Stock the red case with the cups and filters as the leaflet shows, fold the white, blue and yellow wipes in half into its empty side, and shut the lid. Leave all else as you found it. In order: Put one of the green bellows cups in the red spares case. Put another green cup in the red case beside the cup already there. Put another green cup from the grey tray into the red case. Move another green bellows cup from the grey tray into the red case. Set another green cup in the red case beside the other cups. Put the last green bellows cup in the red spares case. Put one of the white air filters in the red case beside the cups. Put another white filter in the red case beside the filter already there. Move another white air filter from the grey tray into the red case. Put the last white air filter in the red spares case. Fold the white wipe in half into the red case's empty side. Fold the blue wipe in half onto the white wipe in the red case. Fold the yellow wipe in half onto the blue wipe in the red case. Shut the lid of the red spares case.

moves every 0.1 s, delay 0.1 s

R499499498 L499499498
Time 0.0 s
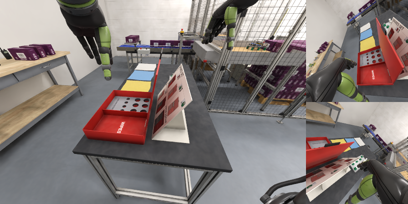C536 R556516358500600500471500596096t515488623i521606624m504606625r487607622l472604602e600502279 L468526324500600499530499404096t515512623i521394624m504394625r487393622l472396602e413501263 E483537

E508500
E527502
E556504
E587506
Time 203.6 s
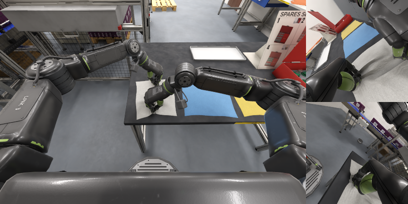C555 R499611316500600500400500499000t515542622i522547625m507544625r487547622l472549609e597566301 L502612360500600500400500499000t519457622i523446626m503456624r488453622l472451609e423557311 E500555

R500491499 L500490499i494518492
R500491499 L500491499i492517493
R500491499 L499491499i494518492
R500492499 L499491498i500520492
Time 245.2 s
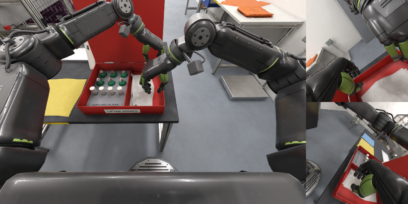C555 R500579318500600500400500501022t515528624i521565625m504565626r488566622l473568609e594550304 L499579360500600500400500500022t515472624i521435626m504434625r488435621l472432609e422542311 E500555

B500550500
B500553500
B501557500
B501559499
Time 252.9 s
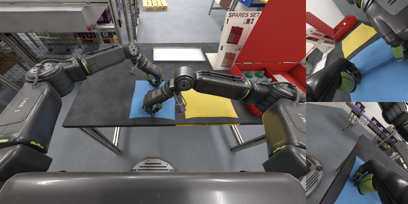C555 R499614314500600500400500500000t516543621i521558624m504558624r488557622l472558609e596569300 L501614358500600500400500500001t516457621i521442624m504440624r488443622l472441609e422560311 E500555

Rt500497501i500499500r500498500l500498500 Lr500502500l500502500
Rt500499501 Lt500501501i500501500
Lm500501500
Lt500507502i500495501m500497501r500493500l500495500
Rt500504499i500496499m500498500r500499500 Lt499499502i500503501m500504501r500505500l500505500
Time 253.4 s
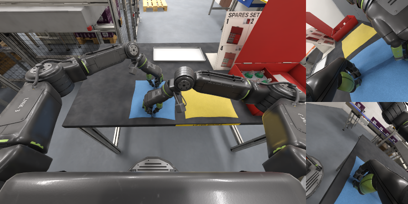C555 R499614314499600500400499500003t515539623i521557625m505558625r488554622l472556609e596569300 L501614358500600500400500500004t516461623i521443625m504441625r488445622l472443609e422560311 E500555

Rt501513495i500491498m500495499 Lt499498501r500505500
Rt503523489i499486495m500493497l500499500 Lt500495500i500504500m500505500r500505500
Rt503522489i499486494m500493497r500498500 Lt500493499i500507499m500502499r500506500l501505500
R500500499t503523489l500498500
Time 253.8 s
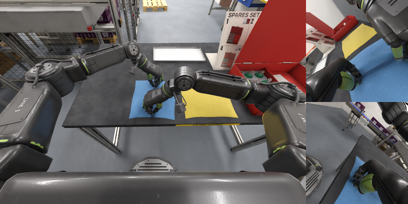C555 R499613314499600500400499500000t516542622i521556625m504556624r488554622l472555609e596569300 L501614358501600500400501500001t515460625i521445626m504443626r488448622l472448609e422560311 E500555

Lt500494499i500506499
Ri499485494m500493497 Li499504498m500502499r500500499l500499499
Rr500499499 Lt502483493i499510496m500505498l500499499
Lt503473487i498516493m500507497r500499500l500499500
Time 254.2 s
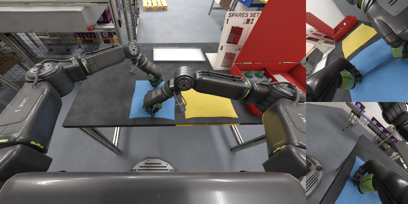C554 R499613314500600500400500500000t515542622i520556625m504556624r488552622l472554609e596569300 L501614358500600500400500500000t515460625i521446626m504444625r487453621l473451609e422560311 E500555

Rl500499500 Lt504469484i498519492m500509496
Rm501493497
L499500499
Lt503472486i494517492
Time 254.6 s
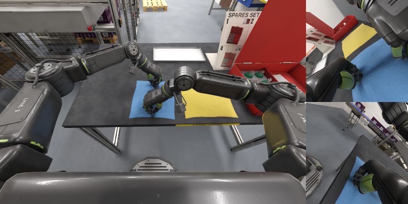C554 R499613314500600500400500500000t515542622i520556625m504556624r488551621l472553609e596569300 L501614358500600500400500500000t516456624i527447626m504448624r487452622l473450609e422560311 E500555

R500499499t503523489 Lm501505498
Li492515493
L500499499
R500499499r500499500
hold
L500498500
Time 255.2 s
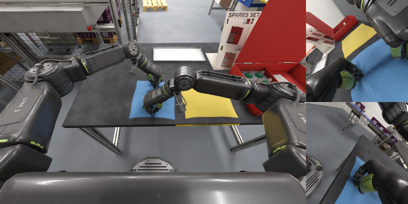C555 R499613314500600500400500500000t515542622i520556625m504555624r488551621l472553609e597569300 L501614357500600500400500500000t516454623i528448626m504447624r487452622l473450609e421559311 E500555

hold
hold
R500497499i500484494 L500497499
R500495499 L500496499
R499494499 L499494499
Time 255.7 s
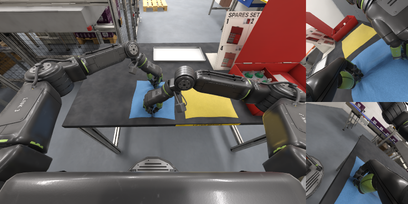C555 R499613314500600500400500500000t515542622i520556625m504555624r488551621l472553609e597568300 L501613357500600500400500500000t516454623i528448626m504446624r487452622l473450609e421559311 E500555

R499493499m500493497 L499493499
R500492499t503524488l500499500 L500492499
R500492499 L500492499
R500491499m501493497 L500491499
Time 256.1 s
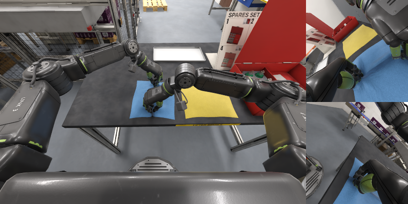C555 R499610314500600500400500500000t515543622i520556625m503555624r488551621l472552609e597567300 L501610357500600500400500500000t516454623i528448626m504446624r487452622l473450609e421558311 E500555

R499490498i500484493r500499500 L500490499
R499489498 L500489499
R500489499 L499489499
R500490499 L499489499
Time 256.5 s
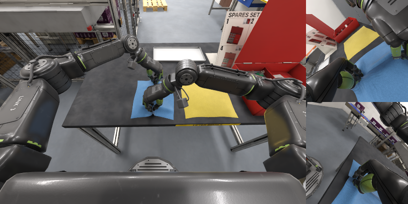C555 R499606314500600500400500500000t516543622i523555625m504555625r488550621l472552609e596565301 L501606357500600500400500500000t516453623i528448626m504446625r487452622l473450609e421556311 E500555

R500491499 L500490499
R500494499 L500494499
hold
hold
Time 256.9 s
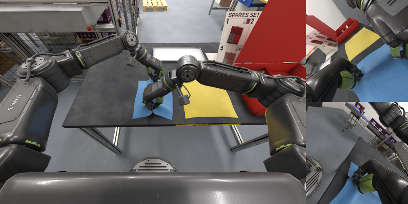C555 R499603314500600500400500500000t516543622i523555625m504555625r488550621l472552609e596564301 L501604357500600500400500500000t516453623i528448626m504446625r487452622l473450609e421555311 E500555

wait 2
R499494498 L500494499e500494500
R500490498 L500489499
R500486499 L499486499
R500485499 L499485499
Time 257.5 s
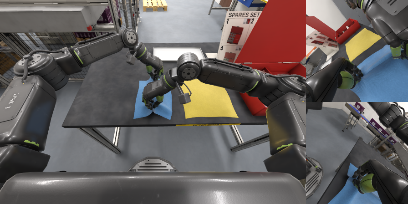C555 R499601314500600500400500500000t516543622i523555625m504555625r488550621l472552609e596563302 L501601357500600500400500500000t516453623i528448626m504446625r487452622l473450609e421553311 E500555

R500483499 L499482499
R500480499 L499480499
R500478499 L499478499
R500477498 L499477499
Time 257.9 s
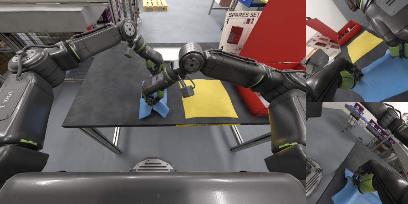C555 R499593314500600500400500500000t516543622i523555625m504555625r488550621l472552609e596559302 L500593357500600500400500500000t516453623i528448626m504446625r487452622l473450609e420550311 E500555

R500476498 L499476499
R500476499e500485502 L500476499
R500475499 L500474499e503486500
R501475498 L499475499e502484499
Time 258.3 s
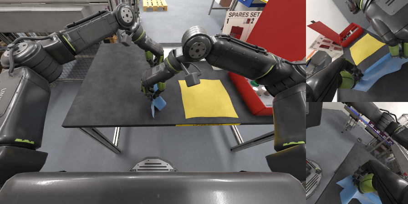C555 R499583314500600500400500500000t516543622i523555625m504555625r488550621l472552609e595553303 L500583357500600500400500500000t516453623i528448626m504446625r487452622l473450609e421545311 E500555

R501476498 L498476499
R500477499 L499477499
R500478499 L500477499
R500480498 L499480499
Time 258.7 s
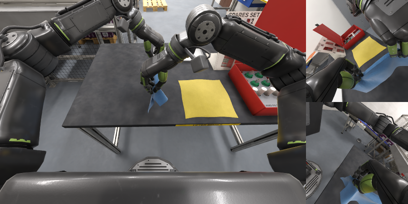C555 R499573314500600500400500500000t516543622i523555625m504555625r488550621l472552609e595548304 L500573357500600500400500500000t516453623i528448626m504446625r487452622l473450609e422539311 E500555

R500482499 L499482499
R500483499 L500483499
R500486498 L500486499
R500488498 L499489499
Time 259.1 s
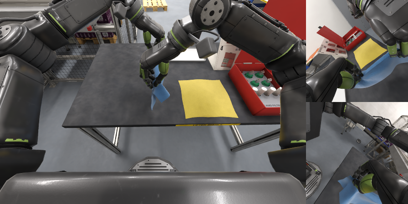C555 R500566314500600500400500500000t516543622i523555625m504555625r488550621l472552609e593544305 L500566357500600500400500500000t516453623i528448626m504446625r487452622l473450609e423536311 E500555

R500493499 L499493499
hold
hold
hold
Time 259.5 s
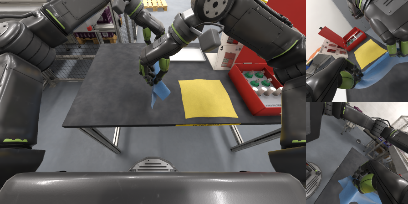C555 R500564314500600500400500500000t516543622i523555625m504555625r488550621l472552609e593542305 L500564357500600500400500500000t516453623i528448626m504446625r487452622l473450609e424534310 E500555

hold
hold
hold
hold
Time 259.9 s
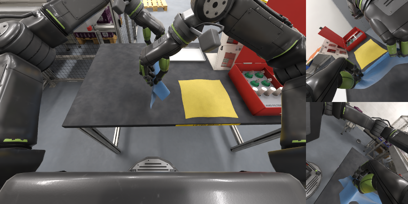C555 R500564314500600500400500500000t516543622i523555625m504555625r488550621l472552609e593543305 L500564357500600500400500500000t516453623i528448626m504446625r487452622l473450609e424534310 E500555

B500498500
B500495500
B500490500
B500485500
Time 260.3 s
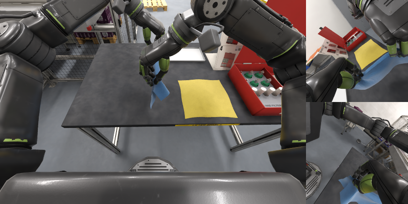C555 R500564314500600500400500500000t516543622i523555625m504555625r488550621l472552609e593543305 L500564357500600500400500500000t516453623i528448626m504446625r487452622l473450609e424534310 E500555

B500480500
B500476500
B500471500
B500467500
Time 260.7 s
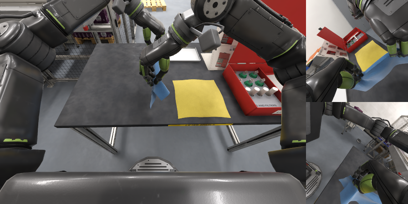C555 R500564314500600500400500500000t516543622i523555625m504555625r488550621l472552609e592543305 L500564357500600500400500500000t516453623i528448626m504446625r487452622l473450609e423534310 E500555

B500463500
B500459500
B500454500
B500451500
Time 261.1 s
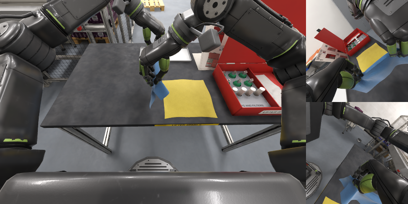C555 R500564314500600500400500500000t516543622i523555625m504555625r488550621l472552609e591543305 L500564357501600500400501500000t516453623i528448626m504446625r487452622l473450609e422534310 E500555

B500448500
B500445500
B500442500
B500441500
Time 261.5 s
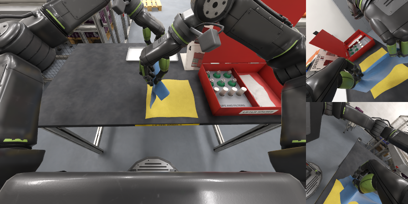C555 R500564314500600500400500500000t516543622i523555625m504555625r488550621l472552609e590543305 L500564357500600500400500500000t516453623i528448626m504446625r487452622l473450609e421534310 E500555

B500438500
B500435500
B500434500
B500433500
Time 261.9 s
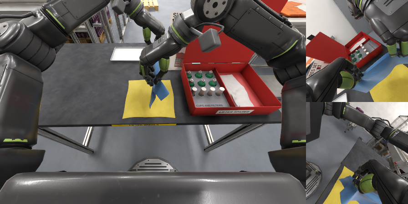C555 R500564314500600500400500500000t516543622i523555625m504555625r488550621l472552609e589543305 L500564357500600500400500500000t516453623i528448626m504446625r487452622l473450609e420534310 E500555

B500431500
B500431500
B500430500
B500430500
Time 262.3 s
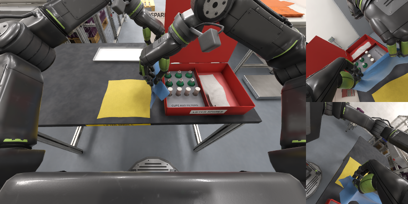C555 R500564314500600500400500500000t516543622i523555625m504555625r488550621l472552609e589543305 L500564357500600500400500500000t516453623i528448626m504446625r487452622l473450609e420534310 E500555

B500431500
B500432500
B500432500
B500434500
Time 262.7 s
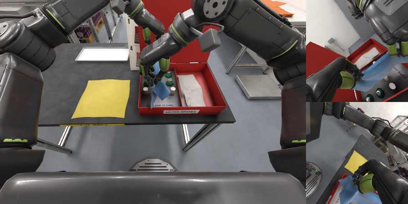C555 R500564314500600500400500500000t516543622i523555625m504555625r488550621l472552609e589543305 L500564357500600500400500500000t516453623i528448626m504446625r487452622l473450609e420534310 E500555

B500436500
B500438500
B500440500
B500443500
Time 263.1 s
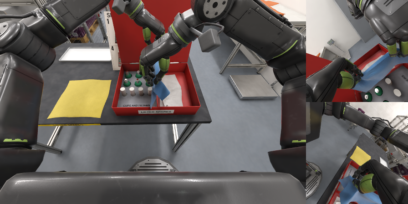C555 R500564314500600500400500500000t516543622i523555625m504555625r488550621l472552609e589543305 L500564357500600500400500500000t516453623i528448626m504446625r487452622l473450609e420534310 E500555

B500446500
B500448500
B500452500
B500456500
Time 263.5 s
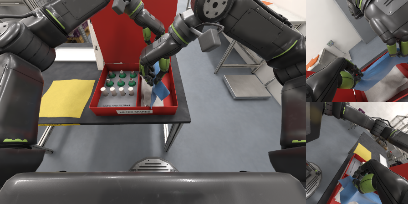C555 R500564314500600500400500500000t516543622i523555625m504555625r488550621l472552609e590543305 L500564357500600500400500500000t516453623i528448626m504446625r487452622l473450609e421534310 E500555

B500459500
B500464500
B500468500
B500472500
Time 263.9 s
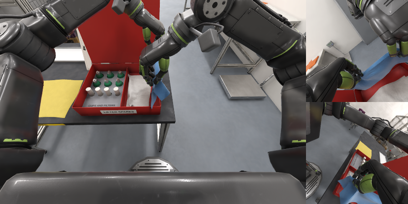C555 R499564314500600500400500500000t516543622i523555625m504555625r488550621l472552609e590543305 L499564357500600500400500500000t516453623i528448626m504446625r487452622l473450609e421534310 E500555

B500477500
B500482500
B500486500
B500491500
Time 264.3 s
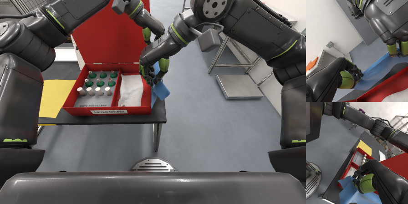C555 R499564314500600500400500500000t516543622i523555625m504555625r488550621l472552609e591542305 L499564357500600500400500500000t516453623i528448626m504446625r487452622l473450609e422534310 E500555

B500496500
hold
hold
hold
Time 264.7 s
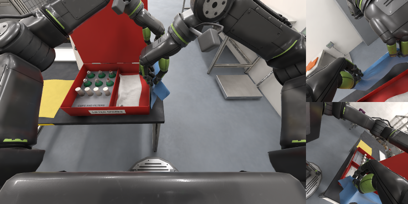C555 R500564314500600500400500500000t516543622i523555625m504555625r488550621l472552609e593542305 L499564357500600500400500500000t516453623i528448626m504446625r487452622l473450609e423534310 E500555

hold
hold
hold
hold
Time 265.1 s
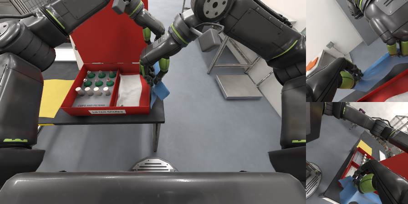C555 R500564314500600500400500500000t516543622i523555625m504555625r488550621l472552609e593543305 L500564357500600500400500500000t516453623i528448626m504446625r487452622l473450609e424534310 E500555

hold
hold
R504501504 L504501504
R509504510 L509504510
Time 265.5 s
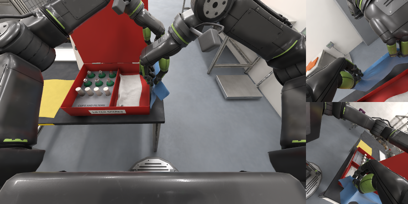C555 R500564315500600500400500500000t516543622i523555625m504555625r488550621l472552609e593543305 L500564358500600500400500500000t516453623i528448626m504446625r487452622l473450609e424534311 E500555

R512506513 L512506513
R511506513 L512507513
R509508512 L510508512
R508510511 L508510511
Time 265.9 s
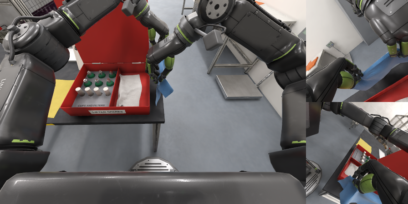C555 R504567320500600500400500500000t516543622i523555625m504555625r488550621l472552609e595545303 L505567364500600500400500500000t516453623i528448626m504446625r487452622l473450609e431535312 E500555

R506513508 L506513508
R503516505 L504515505500501500500
R500517502 L501517503
R498518500500501500500 L499517500
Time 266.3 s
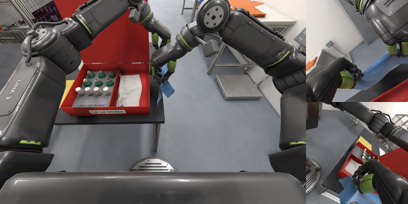C555 R507573324500600500400500500000t516543622i523555625m504555625r488550621l472552609e597549302 L507573367500600499400500501000t516453623i528448626m504446625r487452622l473450609e437538314 E500555

R497518499 L496517499
R495518498 L494518499
R493516499 L493517499e492506499
R490515499 L490515499e492506500
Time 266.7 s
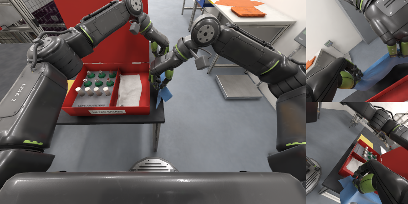C555 R505582324500600499400500501000t516543622i523555625m504555625r488550621l472552609e597554302 L506582367500600499400500501000t516453623i528448626m504446625r487452622l473450609e436543314 E500555

R486512499 L486511499
R483510498 L483510499
R482505499e488500507 L482506499
R481505499e485500508 L481506499
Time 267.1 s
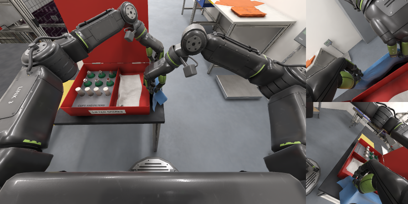C555 R499587324500600499400500501000t516543622i523555625m504555625r488550621l472552609e594557304 L500587367500600500400500501000t516453623i528448626m504446625r487452622l473450609e430546313 E500555

R481505499e484501508 L481505499
R482506499e485503507 L481505499
R482506499e484502507 L482505499
R482506499 L482506499
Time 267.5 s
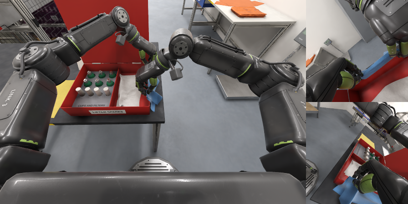C555 R492590324500600499400500501000t516543622i523555625m504555625r488550621l472552609e588557307 L492590367500600500400500501000t516453623i528448626m504446625r487452622l473450609e424548312 E500555

R482505499 L481505500
R482505499 L481504500
R483504499 L483504499
R486503499 L486503499
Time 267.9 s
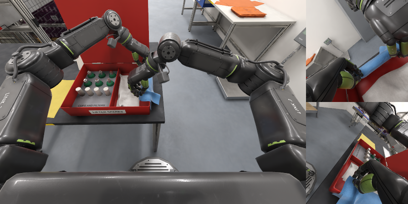C555 R484592324500600500400500501000t516543622i523555625m504555625r488550621l472552609e581558310 L484592368500600500400500501000t516453623i528448626m504446625r487452622l473450609e419550310 E500555

R492501498 L492501499
hold
hold
hold
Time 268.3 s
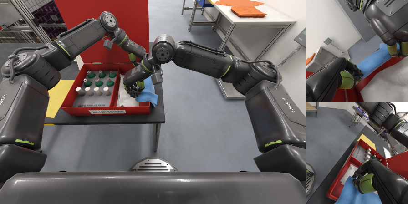C555 R481593324500600500400500501000t516543622i523555625m504555625r488550621l472552609e577558311 L481593367500600499400500501000t516453623i528448626m504446625r487452622l473450609e416551309 E500555

hold
hold
R500499499
L500499499
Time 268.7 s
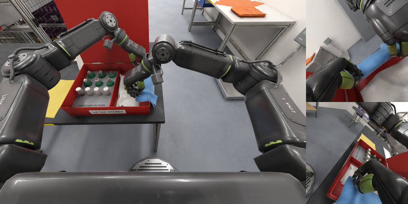C555 R481593324500600500400500501000t516543622i523555625m504555625r488550621l472552609e578558311 L481593367500600499400500501000t516453623i528448626m504446625r487452622l473450609e416551309 E500555

R497500499 L496500499
R491501499 L491501499
R487502499 L488502499
R487503498 L488503499e493499496
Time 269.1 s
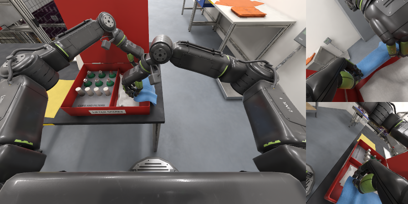C555 R478594325500600500400500501000t516543622i523555625m504555625r488550621l472552609e576558311 L478594368500600500400500501000t516453623i528448626m504446625r487452622l473450609e415551309 E500555

R488504499 L488504499
R489504499 L488504499
R489505499 L489504499
R489505499 L489504499
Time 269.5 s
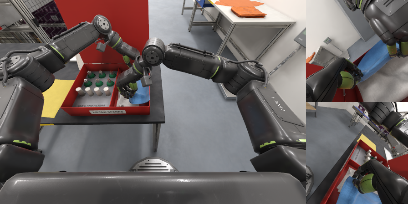C555 R473596324500600500400500501000t516543622i523555625m504555625r488550621l472552609e571559312 L473596367500600499400500501000t516453623i528448626m504446625r487452622l473450609e412552307 E500555

R489505498 L489505499
R489505499 L489506499
R490506499 L489506500
R490507499 L490507500
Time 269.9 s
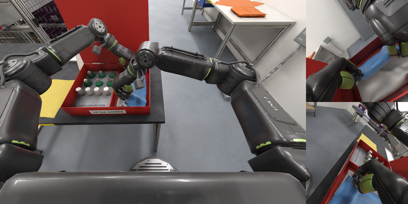C555 R467599325500600500400500501000t516543622i523555625m504555625r488550621l472552609e566561313 L468599368500600499400500501000t516453623i528448626m504446625r487452622l473450609e409553306 E500555

R491508499 L492508499
R492509498 L493509499
R494510499 L493509499
R495510499 L494509499
